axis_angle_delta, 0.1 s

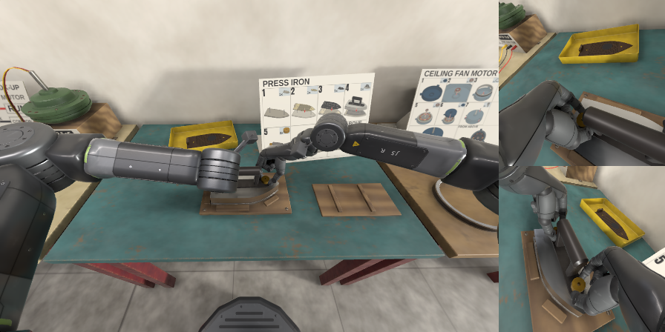R 491 -53 73, -23 19 -96, 65 76 0, 9, tips 15 30 124, 15 66 125, 7 44 72, -10 40 64, -21 39 58. L 483 82 75, 22 -20 -95, -66 -76 0, 11, tips 15 -29 124, 15 -66 126, 6 -44 74, -10 -40 66, -22 -39 60. Base. Head 0 37. Camera 166 -1 479, 68 0 -73, 0 -100 0

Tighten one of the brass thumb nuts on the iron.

right position: -0.1 0.0 0.0; rotation: 0.01 0.02 -1.00 4.5; gripper: 0.0; thumb: -0.1 0.1 0.0; index: 0.0 -0.1 0.0; middle: 0.0 0.0 0.2; ring: 0.0 0.0 0.1; little: 0.0 0.0 0.2
left position: 0.0 0.0 0.0; rotation: 0.03 0.04 -1.00 9.2; gripper: 0.0; thumb: 0.0 -0.8 -0.2; index: 0.1 1.1 -0.4; middle: 0.0 0.0 -0.2; ring: 0.0 0.0 -0.3; little: 0.1 0.0 -0.2
base: 0.0 0.0 0.0
